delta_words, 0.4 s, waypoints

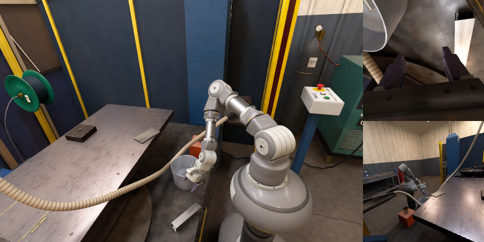R -1 830 701, -42 90 6, 54 30 -78, 68. Camera 983, -3 52 86, 100 6 0

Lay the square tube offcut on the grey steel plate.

R left 4 down 32 near 77 tipnear 17 ccw 6 tipright 1 open 3
